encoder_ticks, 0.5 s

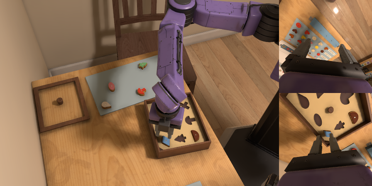R joints 98 68 81 101 -53 -107 43, 503 -351 884, 0 0 -100, -39 92 0, 28. L joints 132 -9 36 53 9 -98 64, 581 5 1028, 0 0 -100, 0 100 0, 94. Torso joints 670. Base. Camera 921 -141 1694, -49 -36 -80, -59 80 0
3164,2824,2974,3193,1444,831,2541,28,3546,1947,2457,2655,2150,930,2779,94,670,0,0,2048

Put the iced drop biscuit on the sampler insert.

3179,2907,2967,3072,1452,807,2673,36,3547,1948,2457,2654,2151,927,2779,94,669,0,0,2048
